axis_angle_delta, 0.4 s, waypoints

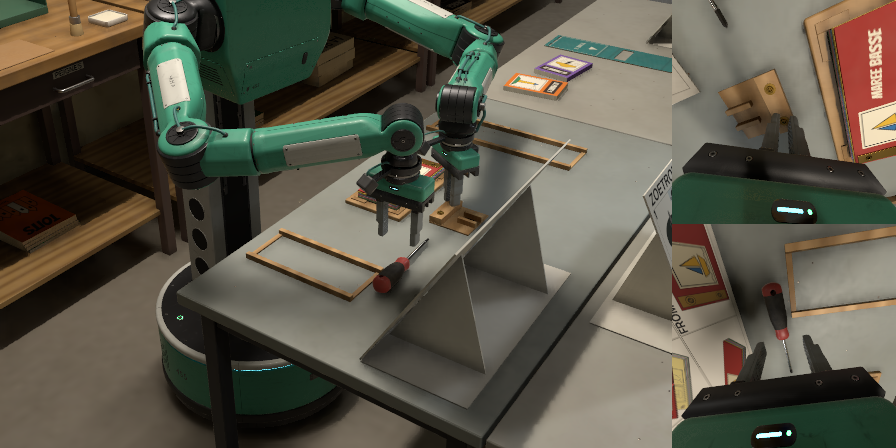R 690 -242 84, -1 2 -100, -98 -18 0, 54. L 634 4 31, 1 1 -100, -92 40 0, 13. Base. Camera 1470 -1242 897, -58 62 -53, 73 68 0

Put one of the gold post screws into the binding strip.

right position: 0.0 0.0 0.0
left position: 0.0 0.0 -0.1; rotation: 0.03 -0.10 -0.99 0.3; gripper: 0.0
base: 0.0 0.0 0.0
